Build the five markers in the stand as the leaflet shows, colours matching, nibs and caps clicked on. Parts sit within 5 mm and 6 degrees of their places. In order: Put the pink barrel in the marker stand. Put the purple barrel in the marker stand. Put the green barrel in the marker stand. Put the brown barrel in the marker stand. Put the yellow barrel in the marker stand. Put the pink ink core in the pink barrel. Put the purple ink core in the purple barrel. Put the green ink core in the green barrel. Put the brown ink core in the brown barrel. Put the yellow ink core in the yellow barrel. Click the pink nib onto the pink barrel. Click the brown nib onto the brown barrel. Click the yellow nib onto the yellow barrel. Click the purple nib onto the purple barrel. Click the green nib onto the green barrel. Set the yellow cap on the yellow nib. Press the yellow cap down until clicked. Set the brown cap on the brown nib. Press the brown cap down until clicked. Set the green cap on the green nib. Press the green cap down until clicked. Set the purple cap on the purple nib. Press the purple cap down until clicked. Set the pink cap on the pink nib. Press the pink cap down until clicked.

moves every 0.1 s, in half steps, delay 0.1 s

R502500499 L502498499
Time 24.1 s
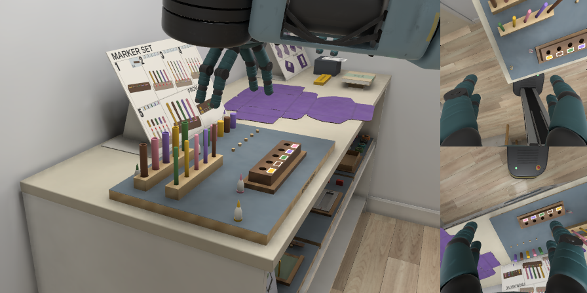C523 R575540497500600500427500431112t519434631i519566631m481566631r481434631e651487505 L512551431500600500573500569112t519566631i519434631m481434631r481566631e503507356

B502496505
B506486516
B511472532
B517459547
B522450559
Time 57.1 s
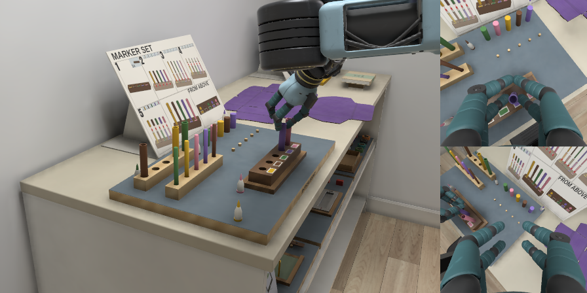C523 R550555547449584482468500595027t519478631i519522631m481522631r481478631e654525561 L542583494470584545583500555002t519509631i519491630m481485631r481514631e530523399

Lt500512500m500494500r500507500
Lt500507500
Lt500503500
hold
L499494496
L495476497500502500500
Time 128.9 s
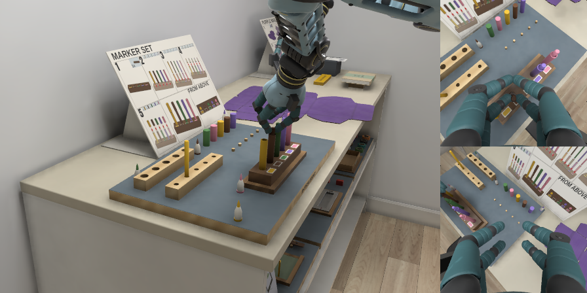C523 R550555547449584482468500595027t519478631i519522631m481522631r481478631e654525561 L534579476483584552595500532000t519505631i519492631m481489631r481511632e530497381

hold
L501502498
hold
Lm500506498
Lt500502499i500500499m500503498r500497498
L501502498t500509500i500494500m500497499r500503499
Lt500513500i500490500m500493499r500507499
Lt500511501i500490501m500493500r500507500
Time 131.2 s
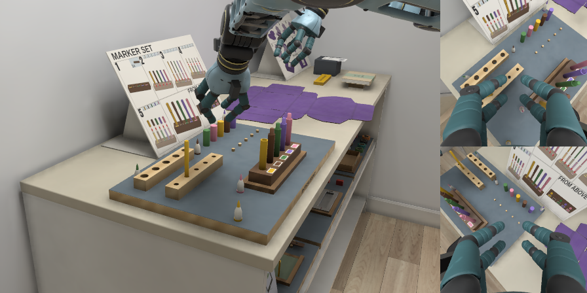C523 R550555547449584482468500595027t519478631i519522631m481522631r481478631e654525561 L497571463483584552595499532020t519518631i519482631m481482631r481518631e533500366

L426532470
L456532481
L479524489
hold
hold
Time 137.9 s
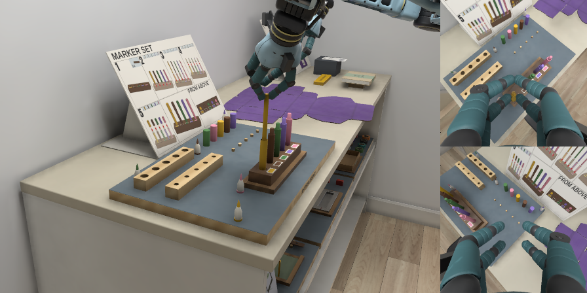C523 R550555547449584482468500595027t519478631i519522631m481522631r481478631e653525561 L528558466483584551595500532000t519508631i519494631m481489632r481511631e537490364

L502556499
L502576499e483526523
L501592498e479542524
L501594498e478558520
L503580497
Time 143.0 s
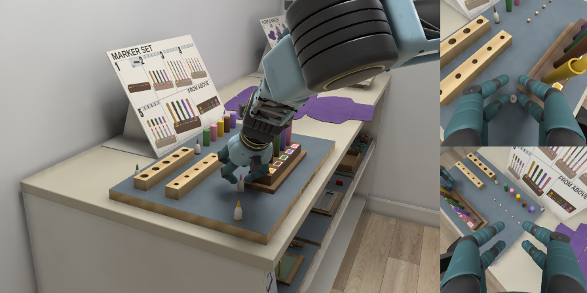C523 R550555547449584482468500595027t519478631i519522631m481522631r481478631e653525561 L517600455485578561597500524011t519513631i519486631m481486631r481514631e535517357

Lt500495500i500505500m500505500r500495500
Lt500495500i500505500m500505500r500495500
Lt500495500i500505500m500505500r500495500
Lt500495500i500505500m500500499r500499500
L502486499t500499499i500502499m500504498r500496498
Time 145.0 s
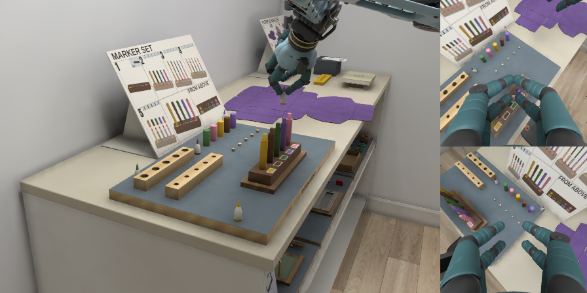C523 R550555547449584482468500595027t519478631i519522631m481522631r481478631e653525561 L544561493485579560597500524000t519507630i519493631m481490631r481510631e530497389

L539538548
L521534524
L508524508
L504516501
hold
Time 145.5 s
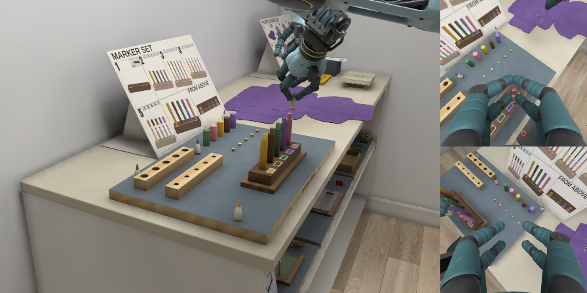C523 R550555547449584482468500595027t519478631i519522631m481522631r481478631e653525561 L549567499485578561597500524000t519507630i519493631m481490631r481510631e530501398

hold
hold
hold
L496502509
L495504520
L494510524
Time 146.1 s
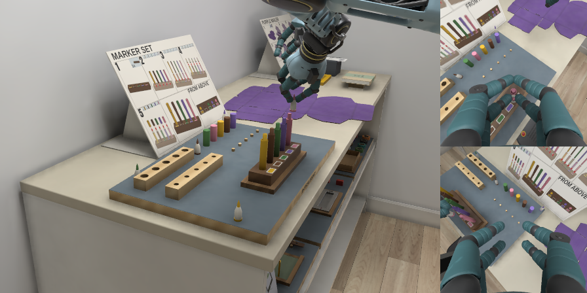C523 R550555547449584482468500595027t519478631i519522631m481522631r481478631e653525561 L549568500485578561597500524000t519507630i519493631m481490631r481510631e530502399

L497512519
L499512511
L499512502
L499512498
L501514498
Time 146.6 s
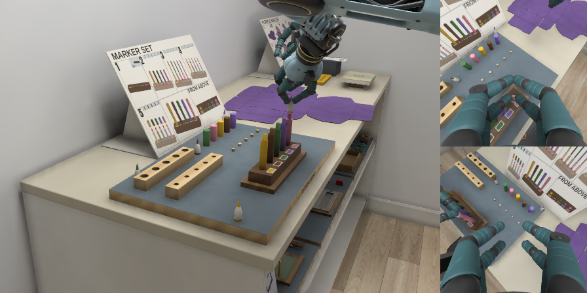C523 R550555547449584482468500595027t519478631i519522631m481522631r481478631e653525561 L548570504485578561597500524000t519507630i519493631m481490631r481510631e530504402

L501510498
hold
hold
hold
hold
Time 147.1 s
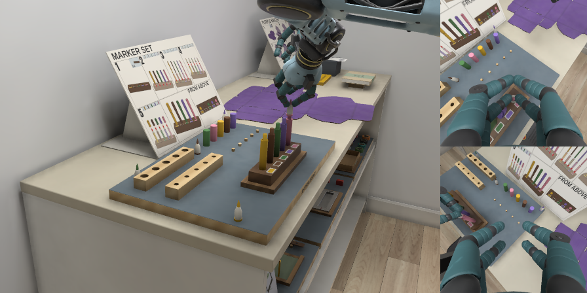C523 R550555547449584482468500595027t519478631i519522631m481522631r481478631e653525561 L548572504485578561597500524000t519507630i519493631m481490631r481510631e530504402

L501506498
L501514498
L501518498
L501518498
L501514498
L499514498
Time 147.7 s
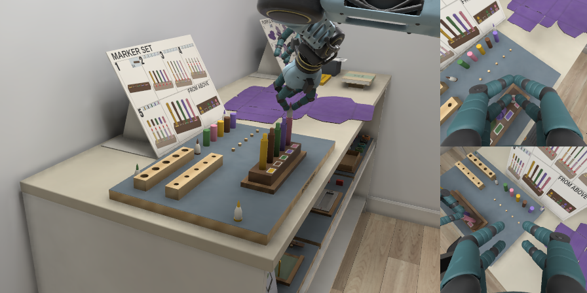C523 R550555547449584482468500595027t519478631i519522631m481522631r481478631e653525561 L548574504485578561597500523000t519507630i519493631m481490631r481510631e530506402

L499516498
L498516499
L498516499
hold
hold
L499506498e501498504
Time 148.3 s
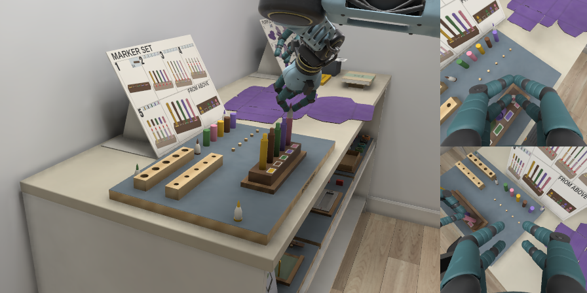C523 R551555547449584482468500595027t519478631i519522631m481522631r481478631e653525561 L548575504485578561597500523000t519507630i519493631m481490631r481510631e530507403

L499496498t500501500i500499499m500502499r500497499e500494500
L498474499t500507501i500493500m500496500r500503500e501480496
L489454499t500511500i500489500m500492500r500507500e502470491
L454454500500504500500t500510500m500492500r500508500
L416472501496508499500t500506500r500506500
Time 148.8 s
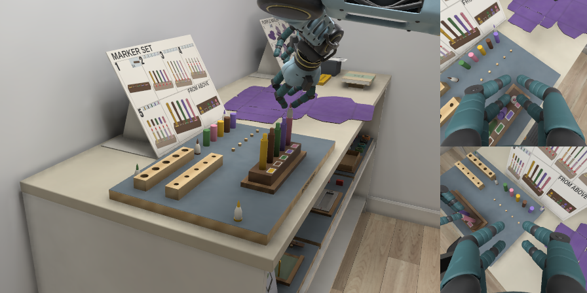C523 R550555547449584482468500595027t519478631i519522631m481522631r481478631e653525561 L545570504486578561597500523017t519517631i519484631m481483631r481517631e530503402

L381500502494512500500m500498500r500503500
L362524503493512498500
L354538503494514500500
L354548501494514500500
L356554503494514500500
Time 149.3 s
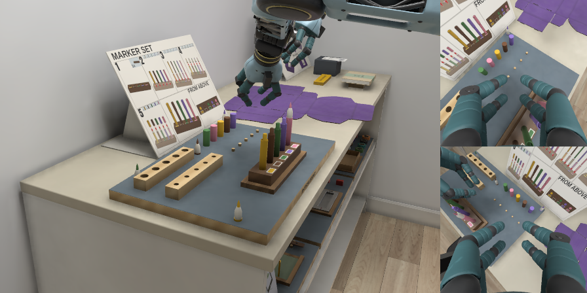C523 R550555547449584482468500595027t519478631i519522631m481522631r481478631e654525561 L521574506491581558599500515020t519518631i519482631m481482631r481518631e530507400

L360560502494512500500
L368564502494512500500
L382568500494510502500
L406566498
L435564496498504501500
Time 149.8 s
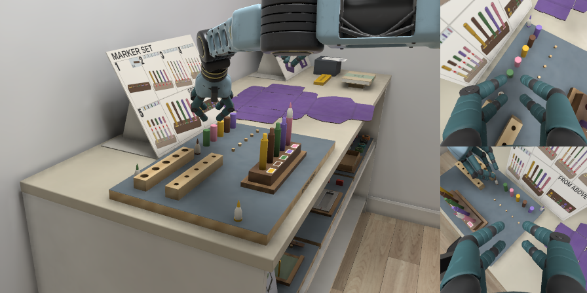C523 R550555547449584482468500595027t519478631i519522631m481522631r481478631e654525561 L497586507497584554600499507020t519518631i519482631m481482631r481518631e532521410

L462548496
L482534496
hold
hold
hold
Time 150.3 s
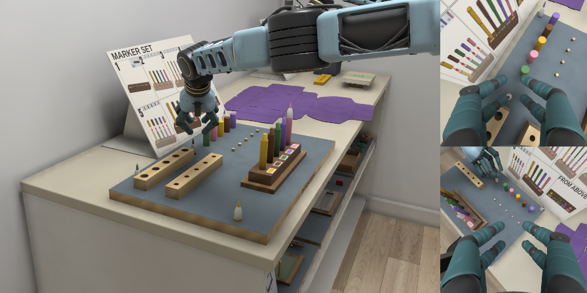C523 R550555547449584482468500595027t519478631i519522631m481522631r481478631e654525561 L492593507497584554600499506020t519518631i519482631m481482631r481518631e536527416

hold
hold
L493500496
L486502493
L485512491
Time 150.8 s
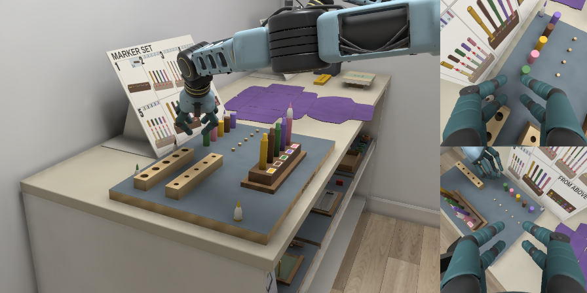C523 R550555547449584482468500595027t519478631i519522631m481522631r481478631e654525561 L491593507497584554600500506020t519518631i519482631m481482631r481518631e536527417

L490522492
L498530494
L501534496
L503530497
L503524497
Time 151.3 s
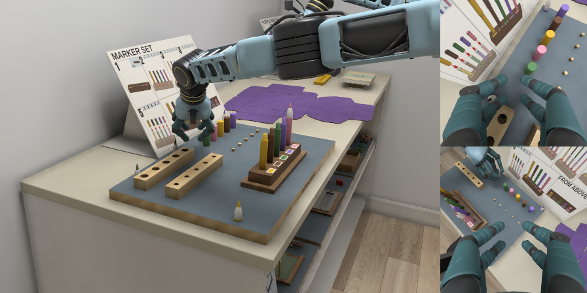C523 R550555547449584482468500595027t519478631i519522631m481522631r481478631e654525561 L489598506497584554600499506020t519518631i519482631m481482631r481518631e539531421

L503514495
hold
L503502495
hold
hold
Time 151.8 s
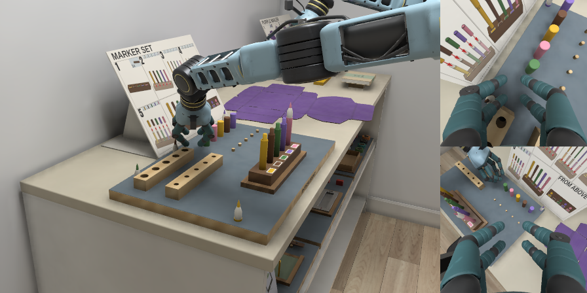C523 R550555547449584482468500595027t519478631i519522631m481522631r481478631e654525561 L489601506497584554600500506020t519518631i519482631m481482631r481518631e541532422

hold
Lt500496500i500504500m500504500r500496500
hold
Lt500495500m500504500r500496500
Lt500495500i500504500m500504500r500496500
Lt500495500i500504500m500504500r500496500
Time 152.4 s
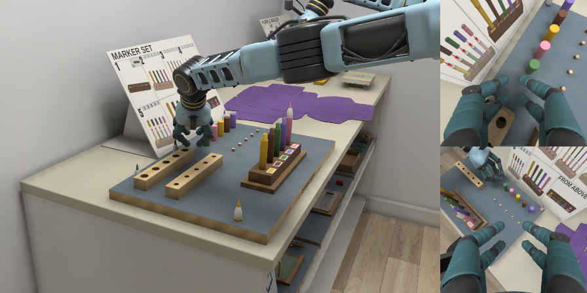C523 R550555547449584482468500595027t519478631i519522631m481522631r481478631e654525561 L489601507497584554600500506012t519514631i519486631m481486631r481515631e541532422

Lt500495500i500504500m500504500r500496500
Lt500495500i500504500m500504500r500496500
Lt500495500i500504500m500504500r500496500
Lt500496500i500504500m500504500r500496500
Li500504500m500504500r500495500
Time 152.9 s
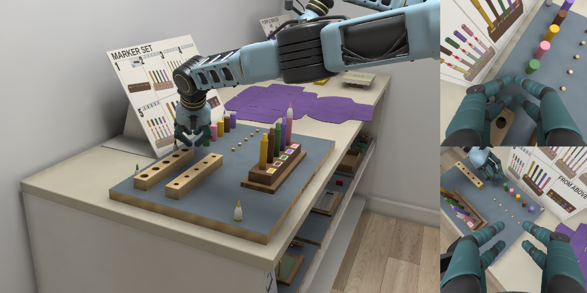C523 R550555547449584482468500595027t519478631i519522631m481522631r481478631e654525561 L489601507497584554600500506000t519506631i519491631m481492631r481508631e541532422

L503494495i500505500m500504500
L507476494t500496498i500505498m500505498r500495498
L512454489t500495498i500505498
L530434473501500502500i500505497
L553422457r500495498
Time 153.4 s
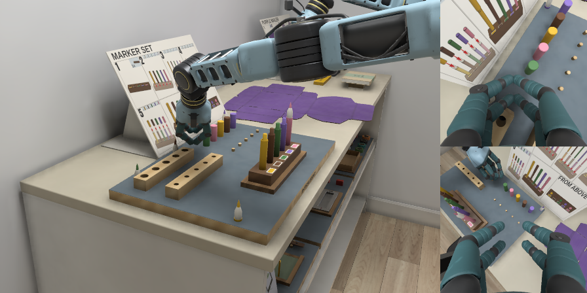C523 R550555547449584482468500595027t519478631i519522631m481522631r481478631e654525561 L490597506496584554600500507000t519505631i519492631m481494631r481507631e536529416

L575418441
L589418431e462418378
L599422427i500505498r500496498e475422389
L601424426t500497499e488426398
L602428426e497434403
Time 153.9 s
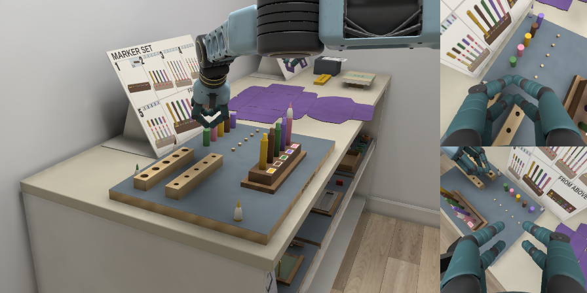C523 R550555547449584482468500595027t519478631i519522631m481522631r481478631e654525561 L505581494495584555600502507000t519505631i519492631m481494631r481506631e528513393

L602430426e505440408
L604434423e511448414
L604438423
L599446427t500497498i500504498
L592456432
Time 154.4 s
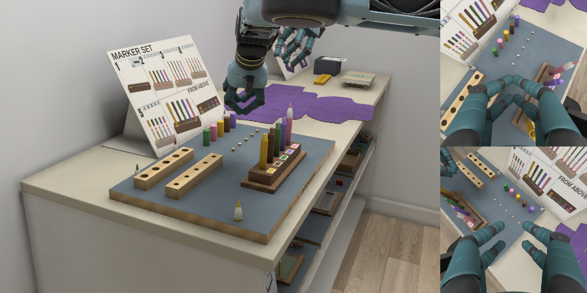C523 R550555547449584482468500595027t519478631i519522631m481522631r481478631e654525561 L524568480495584555600501507000t519505631i519492631m481494631r481507631e530503375

L576476445t500498498
L559496458t500498499
L538510471
L521514484
L509512494
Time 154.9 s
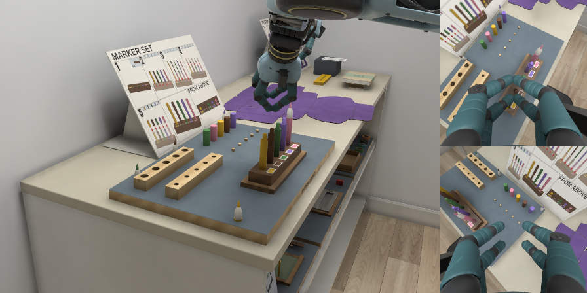C523 R550555547449584482468500595027t519478631i519522631m481522631r481478631e653525561 L534567472496584554600501507000t519505631i519492631m481494631r481506631e532502367

L503510497m500503498r500497498
hold
hold
hold
hold
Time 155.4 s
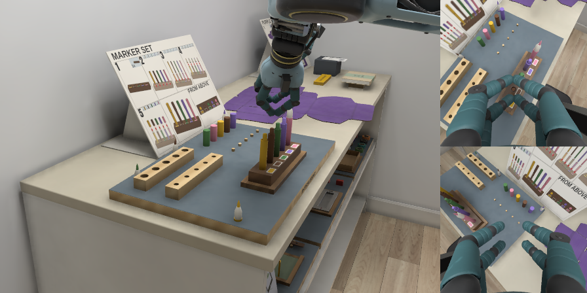C523 R550555547449584482468500595027t519478631i519522631m481522631r481478631e653525561 L535568472496584554600500506000t519505631i519492631m481494630r481507630e532503368

L482504509502496499500t500499499i500502498m500502499r500498499
L462510520502492499500t500506500i500496500m500496500r500504500
L433518536504488501500t500513501i500490501m500490501r500510501e488508540
L413524546504484501500t500514501i500489501m500488501r500512501e486508549
L396530554507482502500r500509501
L389532558507480502500t500504500
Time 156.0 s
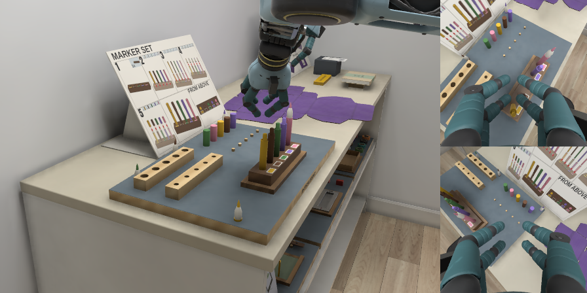C523 R550555547449584482468500595027t519478631i519522631m481522631r481478631e653525561 L523572479493583555599500514020t519519631i519482631m481483631r481517631e530504374

L384534562507478504500m500498500
L382536562507478504500t500499500
L382538562507478504500i500501500
L382540562507478504500i500501500
L384540562507478504500t500499500m500501500r500499500
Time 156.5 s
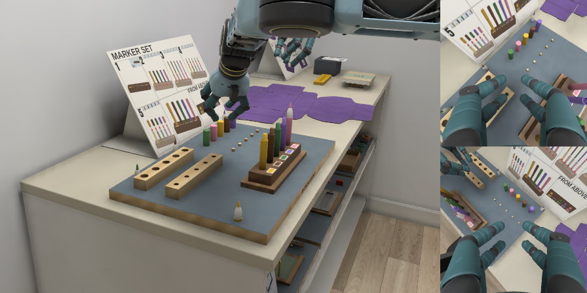C523 R550555547449584482468500595027t519478631i519522631m481522631r481478631e654525561 L503578490485581557597500525022t519519631i519481631m481481631r481519631e528511389

L385544559507478504500
L392544555507480504500
L404546550507482504500
L423546539505486505500
L445546527503490503500
